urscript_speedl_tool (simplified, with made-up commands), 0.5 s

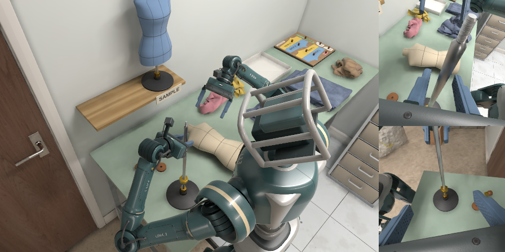R 114 794 824, -40 64 -65, -88 -8 46, 100. L 16 801 665, 52 55 66, 79 -1 -62, 36. Base. Camera 1201, 3 74 68, 100 -4 0

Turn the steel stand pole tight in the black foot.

right: speedl(in_tool([0.000, 0.000, 0.000, 0.00, 0.00, 0.00]), a=5)
right: rq_move(23)
left: speedl(in_tool([0.057, -0.001, -0.040, 0.01, -1.13, 0.00]), a=5)
left: rq_move(171)
set_base([0.000, 0.000, 0.000])
